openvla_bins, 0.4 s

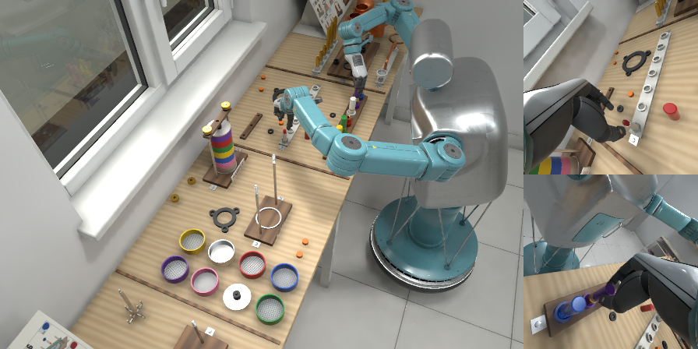R 372 -333 1657, 6 65 76, 17 74 -65, 8, tips 15 31 124, 16 63 125, 7 45 63. L 82 -190 1557, 5 64 76, 50 65 -58, 25, tips 15 -19 124, 15 -74 125, 6 -44 74. Base. Camera 1177, -5 -64 -76

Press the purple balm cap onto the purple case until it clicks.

129 134 136 128 128 128 0 133 154 109 134 103 108 128 128 129 128 128 128 128 128 128 66 128 128 128 128 128 128 128 128 128 128 128 128
